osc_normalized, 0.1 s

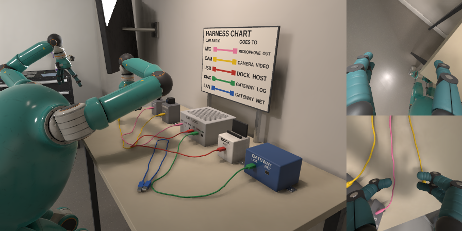R 450 1 73, -2 -2 -100, -73 68 0, 47, tips 0 -33 129, 12 32 131, -12 32 131. L 340 419 164, 24 9 -97, 33 -94 0, 126, tips 0 75 145, 12 -74 147, -12 -74 147. Base. Camera -184 -991 432, 65 69 -31, 73 -68 0

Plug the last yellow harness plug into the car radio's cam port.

[-0.005, 0.129, -0.031, 0.006, -0.005, 0.083, 0.25, 0.000, 0.000, 0.000, 0.000, 0.000, 0.000, 0.000, 0.000, 0.000, 0.000, 0.000, 0.000, 0.000, 0.000, 0.000, -1.00, 0.000, 0.000, 0.000, 0.000, 0.000, 0.000, 0.000, 0.000, 0.000, 0.000, 0.000, 0.000]
